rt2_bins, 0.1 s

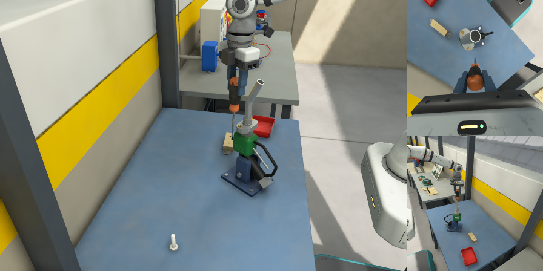R 569 18 373, 1 0 -100, -75 66 0, 33. Base. Camera 448 816 744, 22 -81 -55, -97 -26 0

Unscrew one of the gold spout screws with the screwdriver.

0 130 121 141 128 128 95 201 128 128 128
